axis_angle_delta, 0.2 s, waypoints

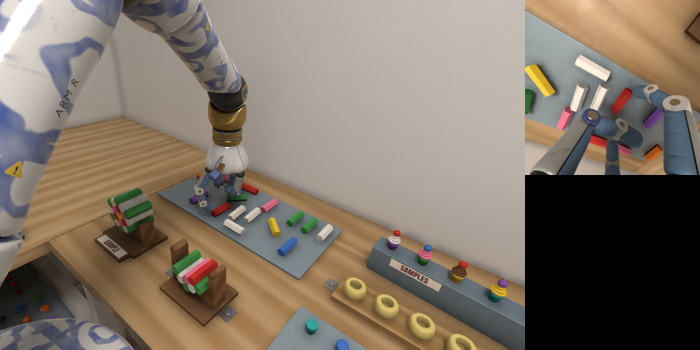R 559 80 863, 0 -1 -100, 17 99 -1, 58, tips 0 29 102, 36 21 147, -35 20 146. Base. Camera 81 -240 1252, 79 39 -48, 47 -88 7

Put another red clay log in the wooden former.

position: 0.0 0.0 -1.2; gripper: 5.8; thumb: 0.0 0.0 0.1; index: 0.0 0.0 0.0; middle: 0.0 0.0 0.0
base: 0.0 0.0 0.0
